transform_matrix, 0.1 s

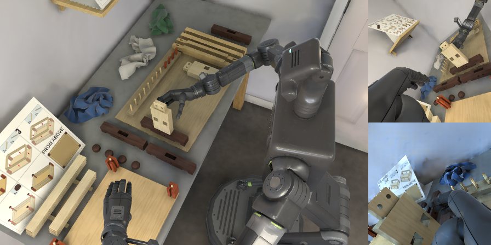R 480 -121 127, 25 94 -22, 97 -26 1, 90, tips 15 -6 124, 21 99 126, 4 99 125, -13 100 122, -27 97 106. L 470 333 262, 23 -38 -90, -17 89 -42, 96, tips 15 12 123, 21 -106 124, 4 -106 125, -13 -107 122, -28 -104 102. Base. Camera 183 617 1223, 16 -53 -83, -97 -25 -3
right matrix: 0.050 0.966 0.254 0.480 0.210 -0.259 0.943 -0.121 0.976 0.006 -0.216 0.127; gripper: 0.090; thumb: 0.015 -0.006 0.124; index: 0.021 0.099 0.126; middle: 0.004 0.099 0.125; ring: -0.013 0.100 0.122; little: -0.027 0.097 0.106
left matrix: -0.957 -0.172 0.234 0.470 -0.253 0.891 -0.376 0.333 -0.144 -0.419 -0.896 0.262; gripper: 0.096; thumb: 0.015 0.012 0.123; index: 0.021 -0.106 0.124; middle: 0.004 -0.106 0.125; ring: -0.013 -0.107 0.122; little: -0.028 -0.104 0.102
base: 0.000 0.000 0.000

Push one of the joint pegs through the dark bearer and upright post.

right matrix: 0.051 0.966 0.253 0.475 0.209 -0.258 0.943 -0.134 0.977 0.005 -0.215 0.130; gripper: 0.091; thumb: 0.016 -0.006 0.124; index: 0.021 0.099 0.125; middle: 0.004 0.100 0.125; little: -0.028 0.099 0.105
left matrix: -0.957 -0.172 0.234 0.470 -0.253 0.891 -0.376 0.332 -0.144 -0.419 -0.896 0.263
